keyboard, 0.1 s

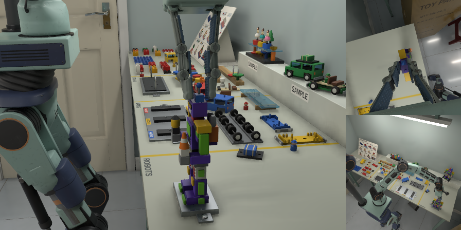R 39 144 578, 4 96 -29, -99 0 -14, 22. Base. Camera 349, 0 32 95, 100 1 0

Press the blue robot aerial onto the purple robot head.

> r3 z5
